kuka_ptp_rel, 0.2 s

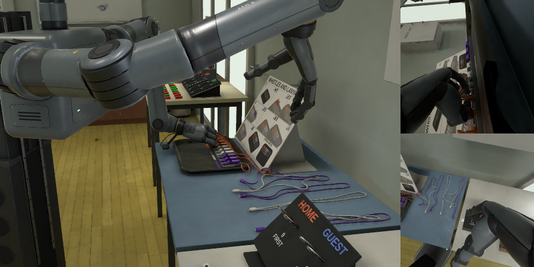R joints 80 49 -44 57 -88 107 -152, 589 -137 385, -62 24 -75, 78 15 -61, 96, tips 17 -13 122, 29 106 123, 6 107 125, -18 107 121. L joints 44 102 -122 113 103 67 -70, 365 561 31, 68 53 -51, -71 65 -27, 4, tips 17 -30 108, 25 -58 110, 6 -44 67, -13 -41 61. Torso joints 657. Base. Camera 597 -975 558, -18 94 -30, 98 18 -1

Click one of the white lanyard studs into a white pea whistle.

R: PTP_REL {A1 -0.06, A2 0.09, A3 0.04, A4 0.12, A5 0.03, A6 0.00, A7 0.03}
L: PTP_REL {A1 0.19, A2 2.29, A3 0.03, A4 2.60, A5 -0.66, A6 -0.52, A7 -0.88}
L: GRIP(9.8)
L: SET_thumb({thumb_x 1.5, thumb_y 1.3, thumb_z -0.1})
L: SET_index({index_x 0.2, index_y -4.1, index_z -0.9})
L: SET_middle({middle_x 0.0, middle_y 0.5, middle_z 4.4})
L: SET_ring({ring_x 0.1, ring_y 1.0, ring_z 4.4})
